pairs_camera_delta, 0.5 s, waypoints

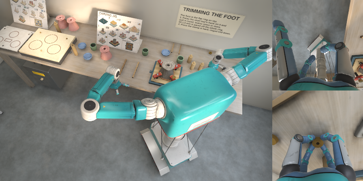R 652 -170 1557, 0 52 86, -100 8 -5, 23, tips 0 -18 122, 19 0 122, 0 18 122, -17 0 122. L -146 -3 1267, -1 52 85, -36 -80 48, 22, tips 0 18 111, 94 0 110, 0 -17 111, -94 0 110. Base. Camera 1256, 0 -52 -86

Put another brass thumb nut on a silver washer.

R: position x=+1 y=-11 z=-17 rotation rx=+0.3 ry=+0.5 rz=+0.2 grip=-15 thumb thumb_x=+0 thumb_y=+8 thumb_z=-4 index index_x=-13 index_y=+0 index_z=-7 middle middle_x=+0 middle_y=-14 middle_z=-7 ring ring_x=+13 ring_y=+0 ring_z=-6 | L: position x=+0 y=+0 z=+0 grip=-1 thumb thumb_x=+0 thumb_y=+0 thumb_z=+0 index index_x=+2 index_y=+0 index_z=-2 middle middle_x=+0 middle_y=+0 middle_z=+0 ring ring_x=-2 ring_y=+0 ring_z=-2 | base forward=+1 left=+0 turn_left=+0.0
